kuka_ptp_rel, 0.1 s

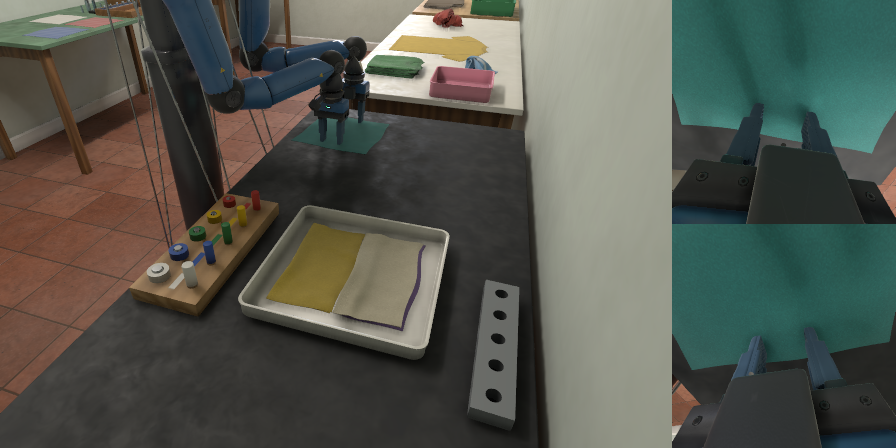R joints -52 6 95 0 -101 -33, 322 96 21, 0 0 -100, 100 -8 0, 45. L joints 14 -14 115 0 -101 -109, 339 279 21, 0 0 -100, -100 9 0, 46. Torso joints 714. Base. Camera 712 -1115 594, -24 78 -58, 95 30 0

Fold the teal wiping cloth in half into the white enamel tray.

R: PTP_REL {A1 0.05, A2 -0.02, A3 -0.44, A4 0.01, A5 0.46, A6 -0.05}
L: PTP_REL {A1 -0.04, A2 -0.01, A3 -0.44, A4 -0.01, A5 0.45, A6 0.04}
